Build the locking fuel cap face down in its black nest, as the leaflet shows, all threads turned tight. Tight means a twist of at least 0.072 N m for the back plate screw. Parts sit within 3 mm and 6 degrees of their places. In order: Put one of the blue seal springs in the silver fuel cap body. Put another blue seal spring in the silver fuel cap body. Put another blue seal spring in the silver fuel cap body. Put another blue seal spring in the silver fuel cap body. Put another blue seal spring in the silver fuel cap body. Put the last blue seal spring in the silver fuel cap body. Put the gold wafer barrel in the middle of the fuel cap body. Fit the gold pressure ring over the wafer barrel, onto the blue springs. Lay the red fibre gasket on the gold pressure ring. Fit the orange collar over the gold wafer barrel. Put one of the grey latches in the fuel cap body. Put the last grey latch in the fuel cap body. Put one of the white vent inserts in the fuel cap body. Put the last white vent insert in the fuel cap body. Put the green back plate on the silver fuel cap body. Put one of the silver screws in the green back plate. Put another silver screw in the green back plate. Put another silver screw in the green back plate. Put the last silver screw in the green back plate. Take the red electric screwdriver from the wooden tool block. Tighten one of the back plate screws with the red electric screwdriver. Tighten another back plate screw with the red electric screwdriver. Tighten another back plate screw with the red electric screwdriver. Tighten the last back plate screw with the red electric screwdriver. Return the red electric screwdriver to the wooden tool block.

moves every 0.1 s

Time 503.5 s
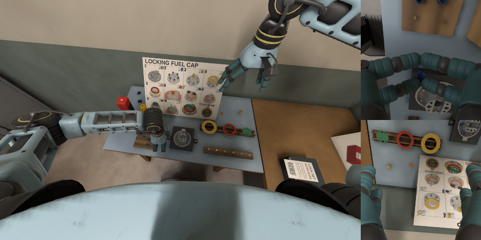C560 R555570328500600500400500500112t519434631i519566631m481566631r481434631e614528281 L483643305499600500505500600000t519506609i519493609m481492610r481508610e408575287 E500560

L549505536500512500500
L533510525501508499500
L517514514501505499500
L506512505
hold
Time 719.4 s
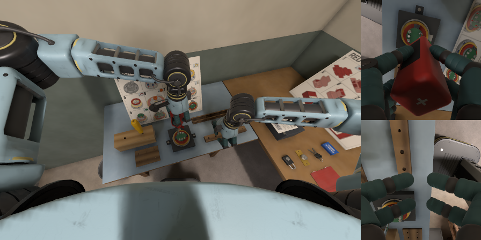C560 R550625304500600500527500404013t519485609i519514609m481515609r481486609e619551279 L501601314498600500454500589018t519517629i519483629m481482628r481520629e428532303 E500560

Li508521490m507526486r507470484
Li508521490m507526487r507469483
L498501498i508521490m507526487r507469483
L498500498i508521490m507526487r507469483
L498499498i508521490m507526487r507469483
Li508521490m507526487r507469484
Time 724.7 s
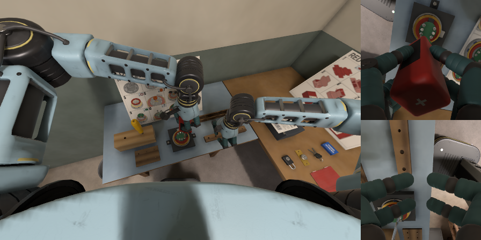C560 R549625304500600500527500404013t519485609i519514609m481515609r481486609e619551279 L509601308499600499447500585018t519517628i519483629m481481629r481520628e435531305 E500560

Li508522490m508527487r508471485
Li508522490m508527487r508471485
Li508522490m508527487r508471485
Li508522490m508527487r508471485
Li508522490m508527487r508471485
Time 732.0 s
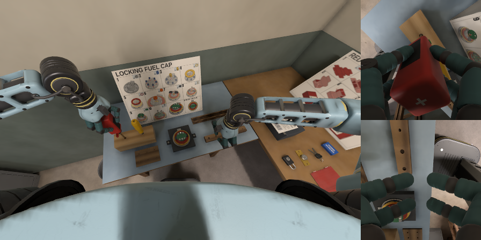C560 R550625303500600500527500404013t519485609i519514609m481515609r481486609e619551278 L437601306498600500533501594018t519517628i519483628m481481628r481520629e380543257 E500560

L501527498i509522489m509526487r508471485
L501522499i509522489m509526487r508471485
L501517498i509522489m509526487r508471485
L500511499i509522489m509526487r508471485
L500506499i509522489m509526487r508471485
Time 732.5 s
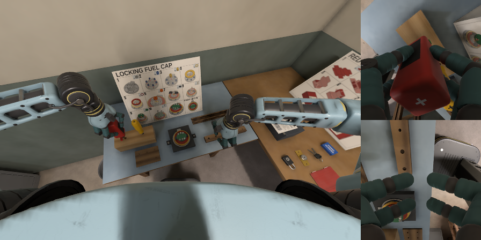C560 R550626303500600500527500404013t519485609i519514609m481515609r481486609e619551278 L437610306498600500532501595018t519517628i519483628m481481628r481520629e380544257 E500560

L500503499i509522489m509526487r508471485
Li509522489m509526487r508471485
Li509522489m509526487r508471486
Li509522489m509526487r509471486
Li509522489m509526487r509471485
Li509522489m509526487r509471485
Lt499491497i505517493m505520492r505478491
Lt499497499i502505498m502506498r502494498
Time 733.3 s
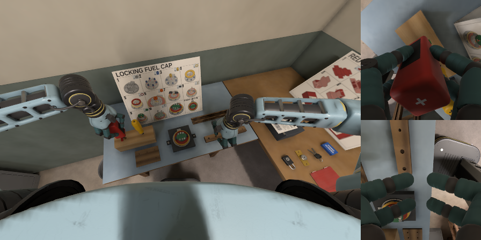C560 R550626303500600500527500404013t519485609i519514609m481515609r481486609e619551278 L437611306498600500532500595018t520518628i519483629m481481629r481520629e380545257 E500560

Lt500501500i500499500m500499500r500501500
Lt500503500i500497500m500497500r500503500
Lt500506500i500494500m500495500r500505500
Lt499520501i500479501m500480501r500519501
Lt499522501i500475501m500478501r500522501
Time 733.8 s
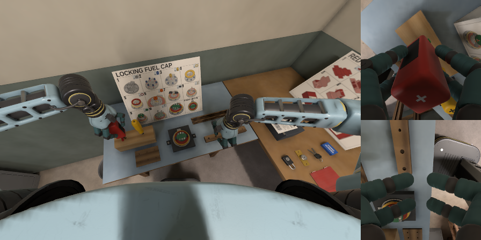C560 R550626304500600500527500404013t519485609i519514609m481515609r481486609e619551279 L437611306498600500532500595042t519530630i519472630m481471630r481531630e380545257 E500560

Lt499515502i500483502m500484502r500515502
Li500493501m500494501r500505501
hold
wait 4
L500498499
L500492499
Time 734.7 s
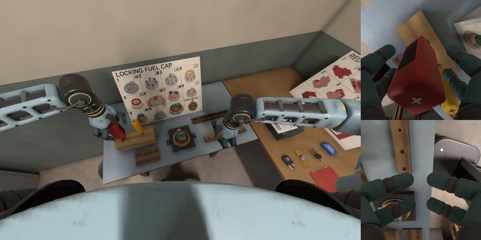C560 R550626304500600500527500404013t519485609i519514609m481515609r481486609e619551279 L437611306498600500532500595064t519540631i519460631m481460631r481540631e380545257 E500560

L501483499
L501470499
L501459499
L500451499
L500449498
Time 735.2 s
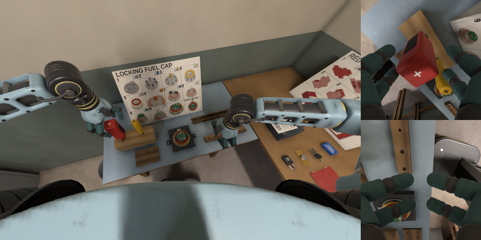C560 R550626304500600500527500404013t519485609i519514609m481515609r481486609e619551279 L437600306498600501532500595064t519540631i519460631m481460631r481540631e380543256 E500560

L500451498
L500457499
L500470499
hold
L501493499
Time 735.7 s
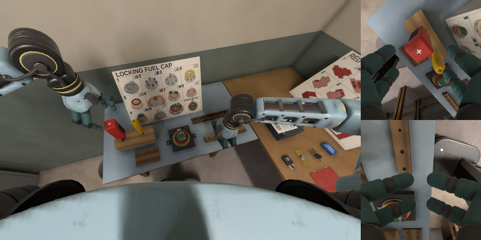C560 R550626304500600500527500404013t519485609i519514609m481515609r481486609e619551279 L437585306498600501532500595064t519540631i519460631m481460631r481540631e380540257 E500560

hold
hold
hold
hold
hold
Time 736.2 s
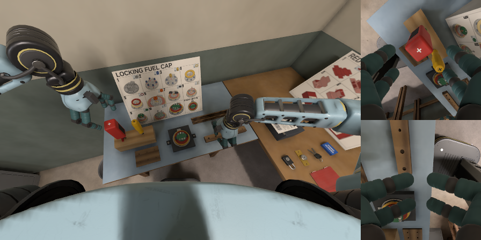C560 R550626304500600500527500404013t519485609i519514609m481515609r481486609e619551279 L437585306498600500532500595064t519540631i519460631m481460631r481540631e380540257 E500560

hold
hold
hold
hold
hold
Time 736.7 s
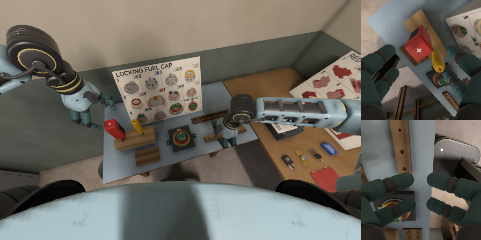C560 R550626304500600500527500404013t519485609i519514609m481515609r481486609e619551279 L437585306498600500532500595064t519540631i519460631m481460631r481540631e380540257 E500560

done
